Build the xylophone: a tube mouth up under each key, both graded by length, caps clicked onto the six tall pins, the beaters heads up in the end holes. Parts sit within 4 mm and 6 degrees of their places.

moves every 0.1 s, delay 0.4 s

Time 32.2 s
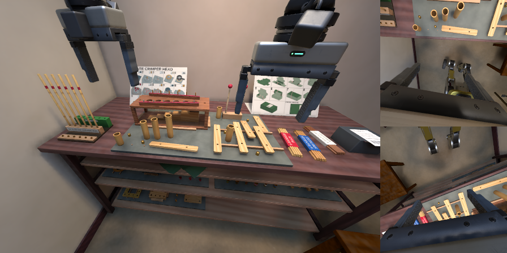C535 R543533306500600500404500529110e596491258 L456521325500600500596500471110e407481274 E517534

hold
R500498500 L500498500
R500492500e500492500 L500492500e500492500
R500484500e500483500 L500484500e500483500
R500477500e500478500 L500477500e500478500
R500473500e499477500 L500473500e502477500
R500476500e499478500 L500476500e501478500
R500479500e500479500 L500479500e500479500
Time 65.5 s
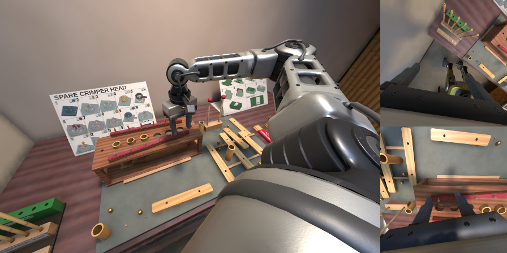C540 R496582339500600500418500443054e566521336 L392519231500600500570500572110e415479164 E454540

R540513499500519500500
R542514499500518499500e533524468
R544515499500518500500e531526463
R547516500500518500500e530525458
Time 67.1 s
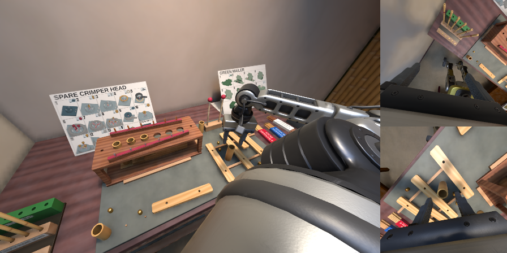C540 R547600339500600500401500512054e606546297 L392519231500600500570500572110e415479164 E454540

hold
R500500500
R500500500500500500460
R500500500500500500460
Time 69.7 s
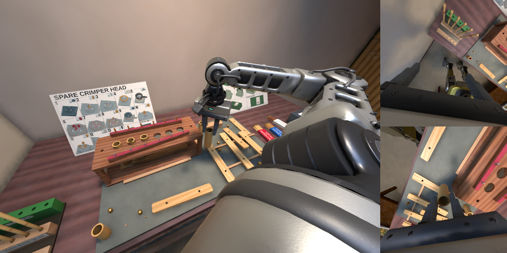C540 R518579335501600500410500544029e589532323 L392519231500600500570500572110e415479164 E454540

R455480507500517500500e456471511
R454485510500517500500
R453491515501516501500
R454501518500514501500
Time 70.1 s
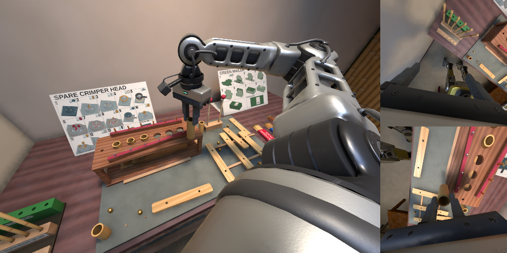C540 R501566335500600500425500567029e572519333 L392519231500600500570500572110e415479164 E454540

R460516517500513501500
R468528515501511500500
R482531510501508500500
R493527504500505501500
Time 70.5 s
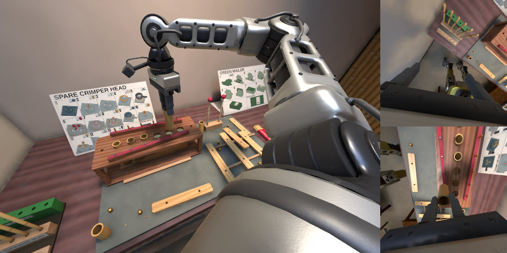C540 R483559338501600500442501581029e552509337 L392519231500600500570500572110e415479164 E454540

R499516501
R501506500
hold
hold
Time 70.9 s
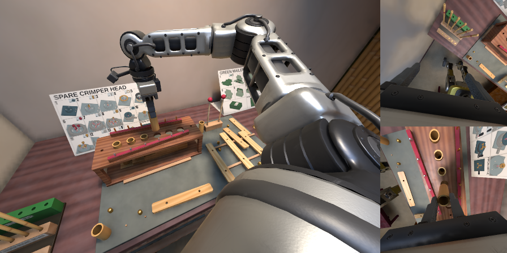C540 R467568345501600500459500591029e538510339 L392519231500600500570500572110e415479164 E454540

R501502501500500499500
R502505501500500498500
R502508501
R501512500
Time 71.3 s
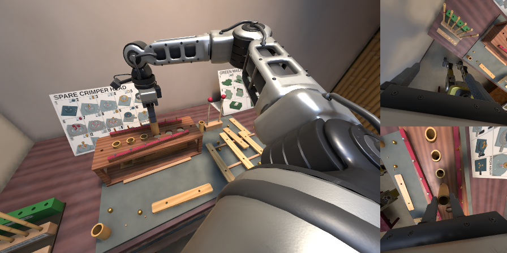C540 R466573345499600500461500592029e538512340 L392519231500600500570500572110e415479164 E454540

R500518500e499504501
R500524500e498505501
R500531500
R500536500
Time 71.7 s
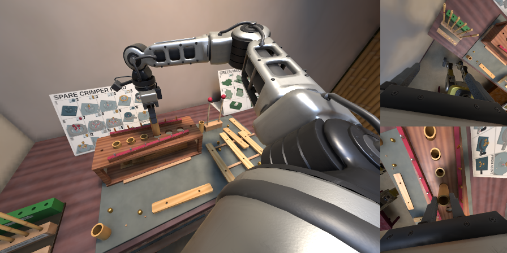C540 R467574346501600500461501592029e538513340 L392519231500600500570500572110e415479164 E454540

R500530500
R500519501
R500508500
hold
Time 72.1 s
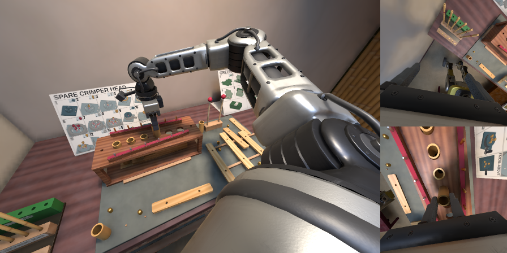C540 R467583346501600500461501592029e537516340 L392519231500600500570500572110e415479164 E454540

hold
R500500500500500500513
hold
hold
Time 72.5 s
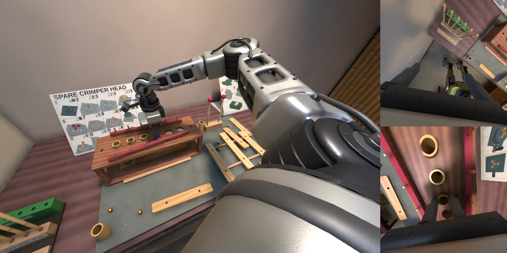C540 R467594346501600500461501592029e535519341 L392519231500600500570500572110e415479164 E454540

hold
R500498500
R501487501
R504474503500500499500
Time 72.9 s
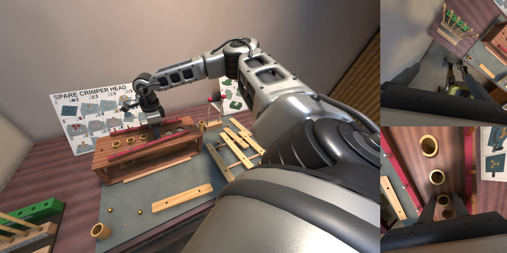C540 R467594346501600500461501592042e536519341 L392519231500600500570500572110e415479164 E454540

R514467511501500498500
R526468519502500496512
R535476527502500495500
R540486531502500494500e524494497
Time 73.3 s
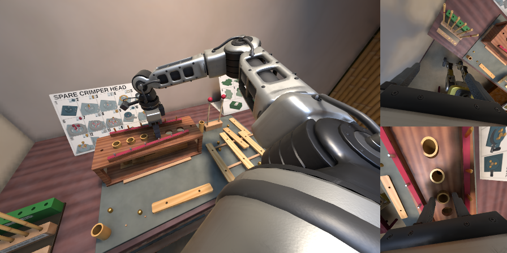C540 R467592346501600500461501592042e536519341 L392519231500600500570500572110e415479164 E454540

R543496533503500493500
R543502533504500493500
R541511531503500493500
R539519530503500492500
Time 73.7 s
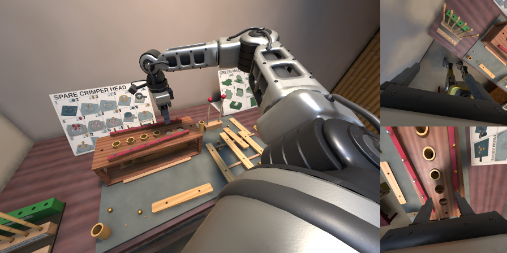C540 R479578355507600502461501592054e544515340 L392519231500600500570500572110e415479164 E454540

R537527528503500492500
R534532526503500493500
R532534525503500495500
R530533523503499495500
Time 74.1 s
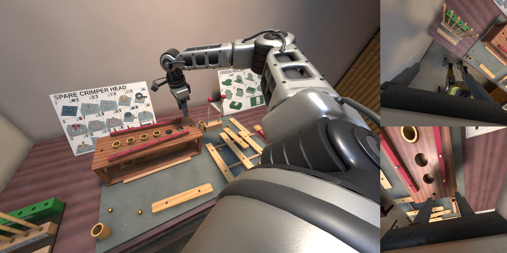C540 R495579368516599506461500592054e554516339 L392519231500600500570500572110e415479164 E454540

R524528518
R516522512501500498500
R508512506
hold
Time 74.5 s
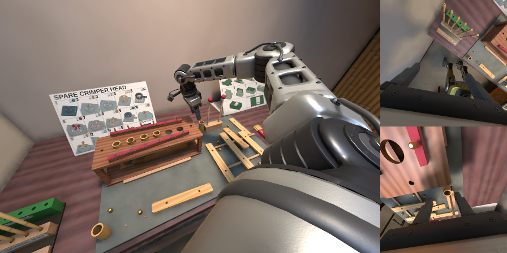C540 R512594381526596511461501592054e557522339 L392519231500600500570500572110e415479164 E454540

R499499500501500500500
hold
hold
R501509500
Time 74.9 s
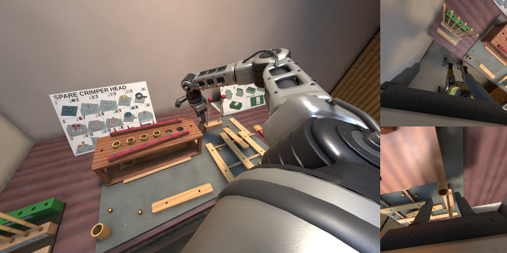C540 R518602385529595512460501592054e558525339 L392519231500600500570500572110e415479164 E454540

R501518500
R501519500
R500514500
R500508500
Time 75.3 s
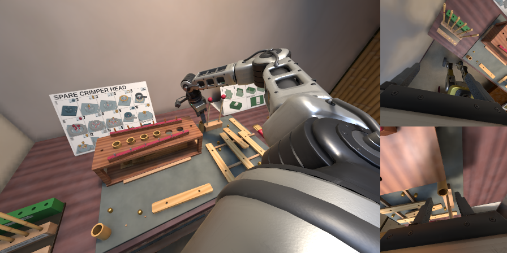C540 R518602385529595513460500592054e558525340 L392519231500600500570500572110e415479164 E454540

hold
hold
R500500500500500500460
R500500500500500500460
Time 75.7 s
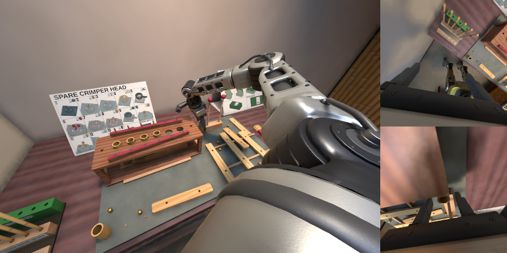C540 R518609385529595513460500592054e556528340 L392519231500600500570500572110e415479164 E454540

R500500500500500500460
R500500500500500500490
R500500500500500500490
R500500500500500500490
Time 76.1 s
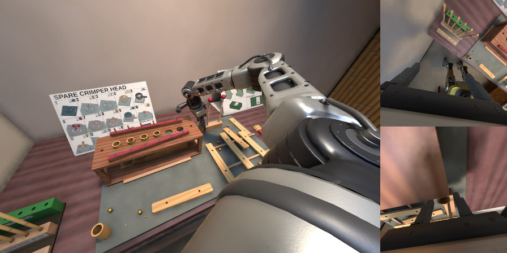C540 R518610385529595513460500592033e556528340 L392519231500600500570500572110e415479164 E454540

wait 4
R500488500
R500475499500502500500
R500460498500506500500
R499451496500510500500
R494447490500514500500
R490449481499516500500
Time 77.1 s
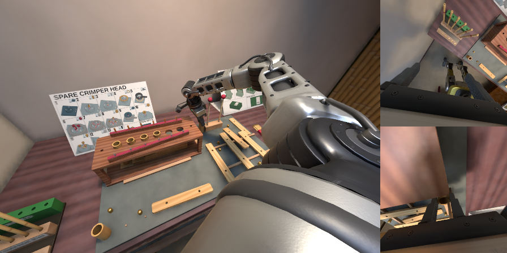C540 R518608385529595513460500592029e557527340 L392519231500600500570500572110e415479164 E454540

R485455472499517499500
R480462465500518499500
R475470461500519499500
R471478460499519500500e484486501
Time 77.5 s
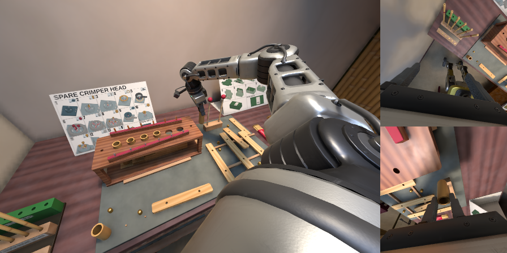C540 R517588383530595509474499596029e560522339 L392519231500600500570500572110e415479164 E454540

R464487462499519500500
R457496467500518500500
R452508475500517500500
R451516483500515500500
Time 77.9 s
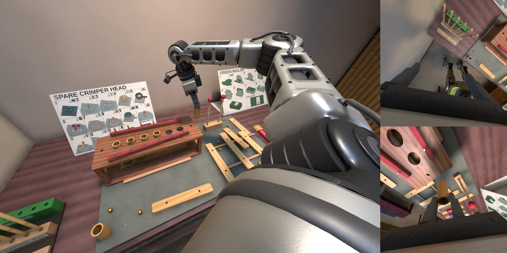C540 R509571369532595501500499600029e557516338 L392519231500600500570500572110e415479164 E454540

R460518489500510500500
R473515493500506501500
R487509497
R496503499
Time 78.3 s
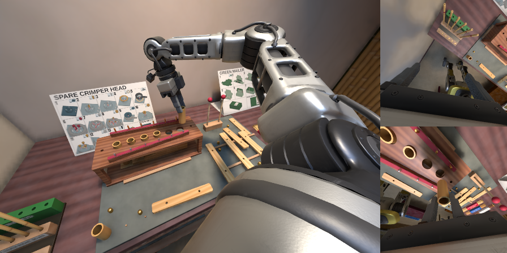C540 R494568355531595493524500597029e544513340 L392519231500600500570500572110e415479164 E454540

hold
hold
hold
hold
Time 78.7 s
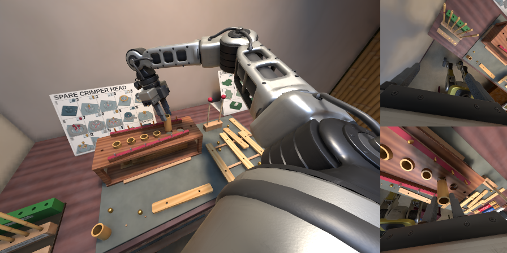C540 R479575351530595488537500593029e532515340 L392519231500600500570500572110e415479164 E454540

R501502501
R501504501
R500507500
R500510500
R500515500
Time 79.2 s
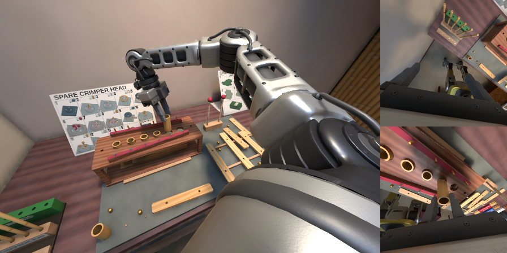C540 R478575351530595488537500593029e532515340 L392519231500600500570500572110e415479164 E454540

R500520500
R500526500e496507501
R500530500
R500525500501500500500
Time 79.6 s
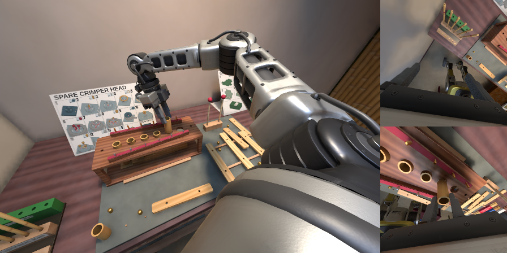C540 R479578351530595488537500593029e532516340 L392519231500600500570500572110e415479164 E454540

R500516500
R500507500500500500500
hold
hold
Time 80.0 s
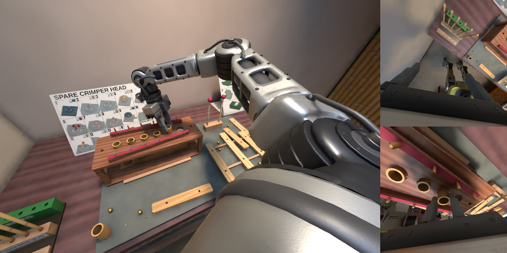C540 R479591351530595488537500593029e530520341 L392519231500600500570500572110e415479164 E454540

R500500500500500500514
hold
hold
hold
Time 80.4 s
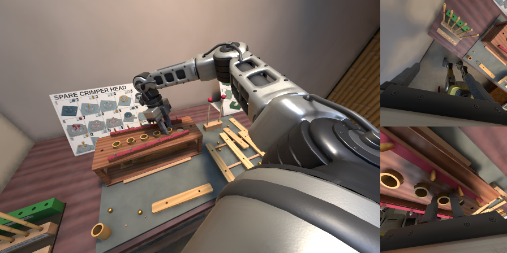C540 R479593351530595489537499593029e530522341 L392519231500600500570500572110e415479164 E454540

R500497500
R499486498500501500500
R496475493500502501500
R489474479501506501500
R482478464501509502512
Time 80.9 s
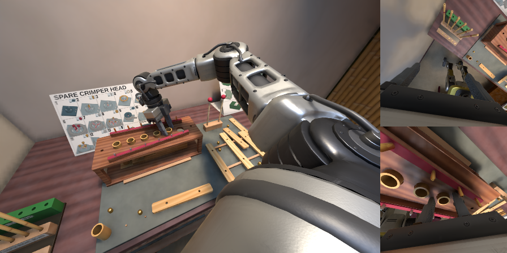C540 R479593351530595489537499593043e530522341 L392519231500600500570500572110e415479164 E454540

R478486455501512502500
R477493452501514503500
R476499452501516503500e485494496
R476504452502517503500e482493495
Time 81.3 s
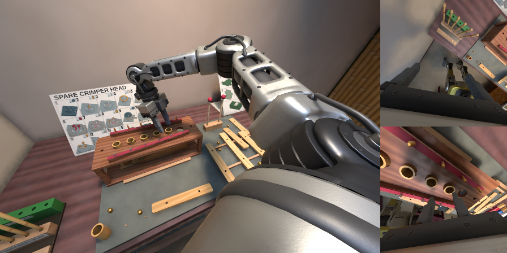C540 R475584345528595488543499590043e530518340 L392519231500600500570500572110e415479164 E454540

R476508453502517503500
R477511454502518503500
R477515456503518503500
R478517457503518503500
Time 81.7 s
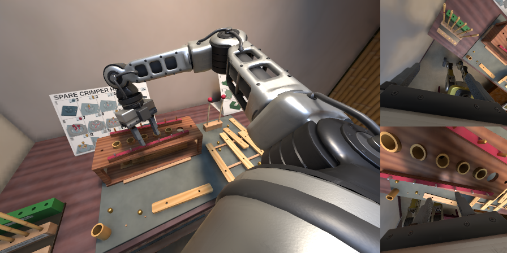C540 R467581327522596485558499581055e526515339 L392519231500600500570500572110e415479164 E454540

R478520457503518503500
R478521457503517502500
R478521457503516502500e464501481
R478521457503516502500
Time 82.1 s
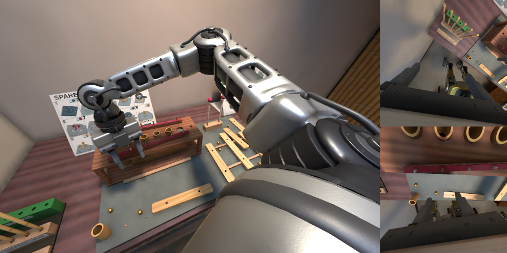C540 R455587304513598485579499561055e516514336 L392519231500600500570500572110e415479164 E454540

R479521458503514502500
R480521460502512501500
R484519468502509501500
R489515478501505501500
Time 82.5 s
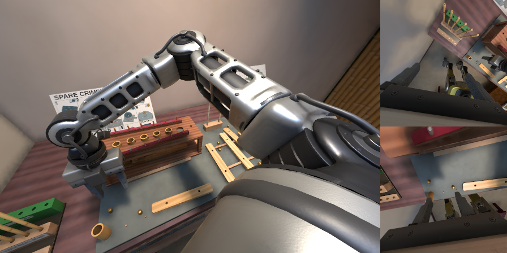C540 R446596285506599487592500539055e501516330 L392519231500600500570500572110e415479164 E454540

R495508489500502501500
R499503497500501500500
hold
hold
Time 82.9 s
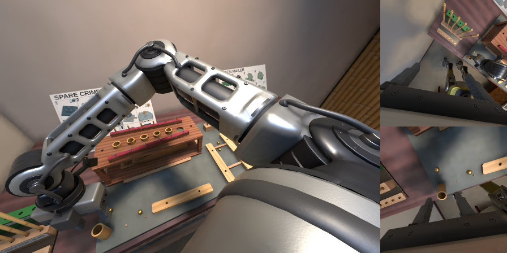C540 R438605270503599490597500524055e487519319 L392519231500600500570500572110e415479164 E454540

R501508500
R501517501
R501518501
R500514500
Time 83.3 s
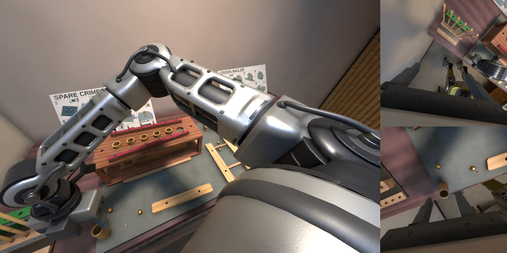C540 R437606268502599490597500523055e484520317 L392519231500600500570500572110e415479164 E454540

R500508500
hold
hold
R500500500500500500460
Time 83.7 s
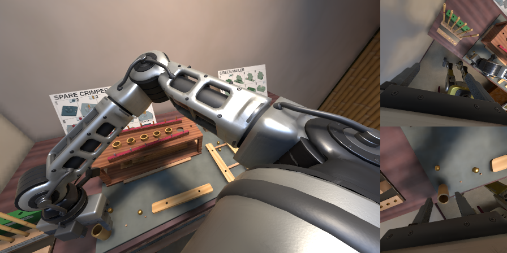C540 R438612268503599490597500523055e484523317 L392519231500600500570500572110e415479164 E454540

R500500500500500500460
R500500500500500500460
R500500500500500500490
R500500500500500500490
